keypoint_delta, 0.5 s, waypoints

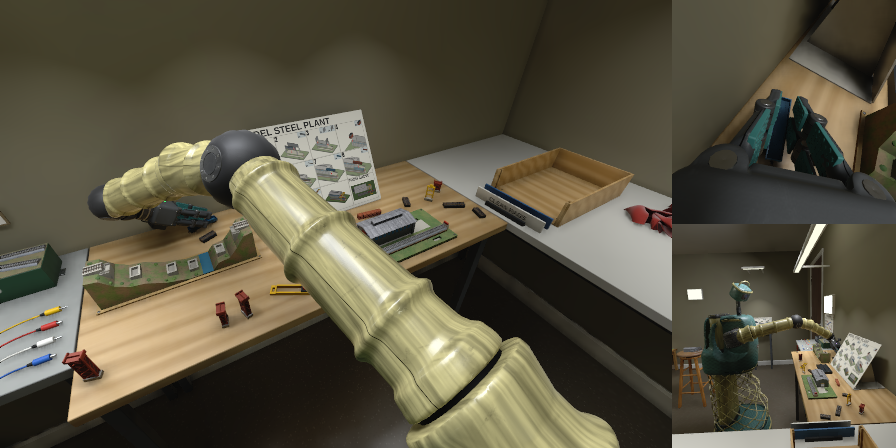R -403 537 729, 56 60 56, 71 -1 -70, 18. Base. Head -22 38. Camera 573, 0 61 79, 100 0 0

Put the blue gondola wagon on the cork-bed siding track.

R501496499505500495491500509 B500500500
